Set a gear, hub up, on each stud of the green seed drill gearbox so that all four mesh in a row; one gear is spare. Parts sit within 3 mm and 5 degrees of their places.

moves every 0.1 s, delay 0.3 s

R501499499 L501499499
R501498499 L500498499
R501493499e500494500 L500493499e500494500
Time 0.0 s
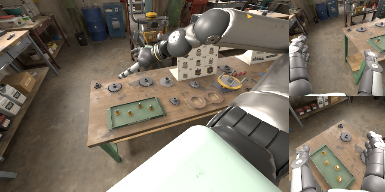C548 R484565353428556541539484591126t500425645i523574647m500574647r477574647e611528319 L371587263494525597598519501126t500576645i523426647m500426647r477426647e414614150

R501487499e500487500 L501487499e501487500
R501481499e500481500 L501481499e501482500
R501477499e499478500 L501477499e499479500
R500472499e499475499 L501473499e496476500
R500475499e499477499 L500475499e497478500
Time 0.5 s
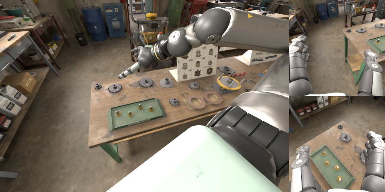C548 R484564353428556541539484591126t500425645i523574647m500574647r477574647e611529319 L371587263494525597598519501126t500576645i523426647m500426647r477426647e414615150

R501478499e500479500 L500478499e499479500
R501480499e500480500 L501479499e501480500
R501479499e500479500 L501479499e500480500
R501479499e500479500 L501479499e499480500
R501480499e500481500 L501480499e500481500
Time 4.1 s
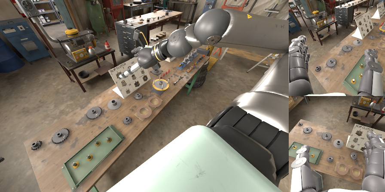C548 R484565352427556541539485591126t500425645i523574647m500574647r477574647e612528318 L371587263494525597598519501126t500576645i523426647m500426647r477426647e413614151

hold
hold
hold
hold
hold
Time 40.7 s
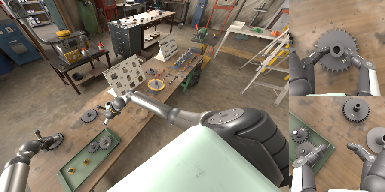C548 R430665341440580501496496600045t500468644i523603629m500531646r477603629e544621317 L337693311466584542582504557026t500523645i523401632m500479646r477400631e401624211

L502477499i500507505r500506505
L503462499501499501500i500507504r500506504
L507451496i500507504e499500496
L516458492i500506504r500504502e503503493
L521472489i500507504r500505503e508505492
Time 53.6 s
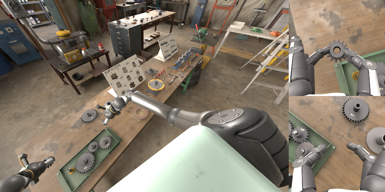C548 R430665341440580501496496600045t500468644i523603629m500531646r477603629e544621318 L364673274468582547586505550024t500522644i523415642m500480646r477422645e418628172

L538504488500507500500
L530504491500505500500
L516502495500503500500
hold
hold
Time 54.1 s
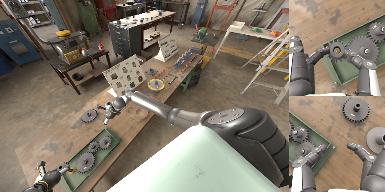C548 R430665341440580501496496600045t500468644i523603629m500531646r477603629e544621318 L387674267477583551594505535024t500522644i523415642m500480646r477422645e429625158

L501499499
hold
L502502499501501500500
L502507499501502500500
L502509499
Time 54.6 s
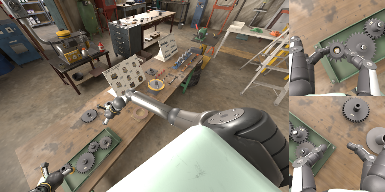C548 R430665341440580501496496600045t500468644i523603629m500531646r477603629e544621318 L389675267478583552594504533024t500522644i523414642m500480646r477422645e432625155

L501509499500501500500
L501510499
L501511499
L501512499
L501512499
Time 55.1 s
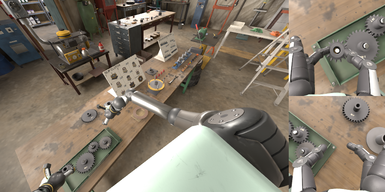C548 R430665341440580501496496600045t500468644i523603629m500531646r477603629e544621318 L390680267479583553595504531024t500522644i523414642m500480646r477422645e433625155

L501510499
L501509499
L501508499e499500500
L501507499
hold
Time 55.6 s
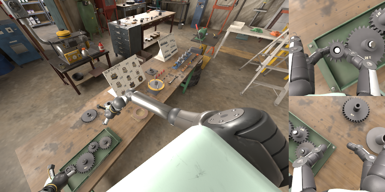C548 R430665341440580501496496600045t500468644i523603629m500531646r477603629e544621318 L390687267480582553595504531024t500522644i523414642m500480646r477422645e435625155

L501502499
hold
hold
L501503499t500489496i500499499m500517494
Lt500500501i500499500m500501500
Lt500501500m500499500
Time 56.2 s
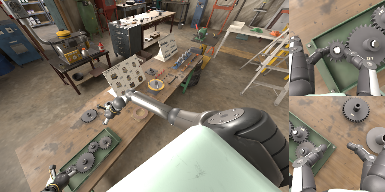C548 R430665341440580501496496600045t500468644i523603629m500531646r477603629e543621318 L389689267479582553595504531025t500522644i523414642m500480646r477422645e434625155

Lt500501500
hold
Lt500501500m500499500r500498499
L501493498t500504500i500501501m500497500
L501479498t500509500i500493496m500492500r500490495
L503466491t500511500i500490493m500492500r500486492
L505461478501500501500t500507500i500489492r500486492
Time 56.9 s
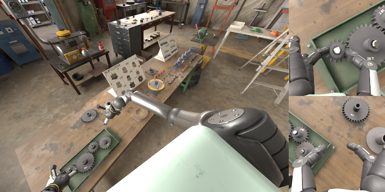C548 R430665341440580501496496600045t500468644i523603629m500531646r477603629e544621318 L390689267479582553595504531029t500524644i523414642m500477646r477421645e435625155

L507461467503499501500t500502500i500493495m500498500r500487491
L508465459506498502500t500503501i500496496m500497501r500489492
L508470456507498503500t500506501i500496496m500494501
L509472455507498503500t500509500i500494495m500490500r500495496
L508475460506498503500t500511500m500488500e545465472
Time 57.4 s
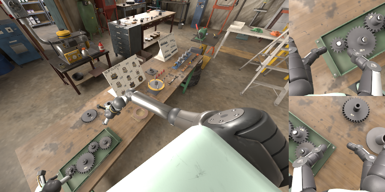C548 R430665341440580501496496600045t500468644i523603629m500531646r477603629e544621318 L391671256478580555594504533046t500533644i523403634m500469646r477404635e439615141

L506479467505498502500e548478488
L504486478503499502500e538491499
L502494490e519498502
hold
L500500499
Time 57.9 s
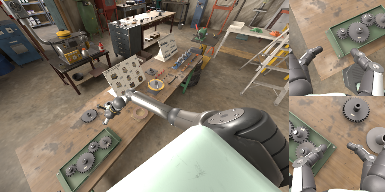C548 R430665342440580501496496600045t500468644i523603629m500531646r477603629e543622318 L394658236472573563593504536069t500544645i523397629m500457647r477398630e461601130

hold
hold
hold
L501499498
hold
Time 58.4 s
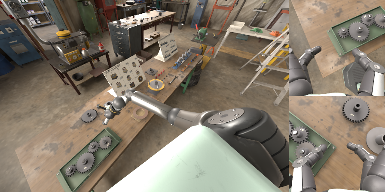C548 R430665341440580501496496600045t500468644i523603629m500531646r477603629e544621318 L395657235472572563593505536072t500545645i523397629m500456647r477398630e463601130

hold
hold
hold
hold
hold
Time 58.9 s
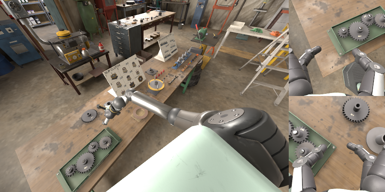C548 R430665341440580501496496600045t500468644i523603629m500531646r477603629e543621318 L394657234472572563593505536072t500545645i523397629m500456647r477398630e463600130

hold
hold
hold
hold
hold
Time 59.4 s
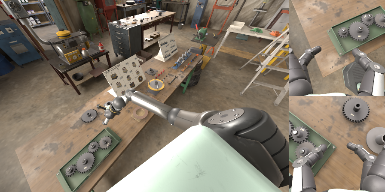C548 R430665341440580501496496600045t500468644i523603629m500531646r477603629e543621318 L394657234472572563593505536072t500545645i523397629m500456647r477398630e463600130

done
